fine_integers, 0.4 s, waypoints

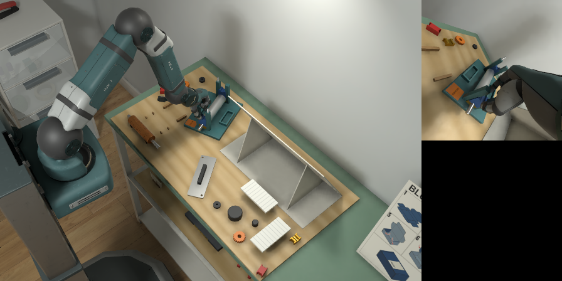R 573 147 109, 10 -14 -99, 89 46 3, 16, tips 15 25 124, 15 69 126, 6 43 74. Base. Camera -35 -896 1467, 32 53 -78, 84 -55 -2
57346,14685,10930,15471,25464,-949,1622,1523,2488,12426,1513,6889,12583,645,4332,7428,0,0,0

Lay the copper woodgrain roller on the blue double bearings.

55415,15769,15596,16381,25708,-911,1612,1560,2527,12425,1500,6855,12581,608,4347,7437,-1,0,3
